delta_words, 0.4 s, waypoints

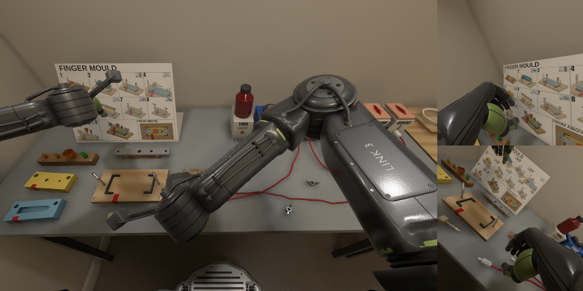R -106 469 197, -8 100 0, -21 -2 98, 24, tips 15 27 124, 21 67 125, 4 67 125, -12 67 121, -27 69 109. L -365 354 440, -8 89 46, 75 35 -56, 25, tips 15 -27 125, 21 -66 125, 4 -67 125, -12 -67 122, -28 -69 109. Base. Head 0 50. Camera 575, 0 77 64, 100 0 0

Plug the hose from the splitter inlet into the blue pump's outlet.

R left 17 down 31 near 9 tipnear 2 ccw 3 open 1t500500500i500501500m500501500l500500500 L right 3 up 1 away 1 tipaway 0 open 1t500500500i500499500m500500500r500500500l500500500 B500500500
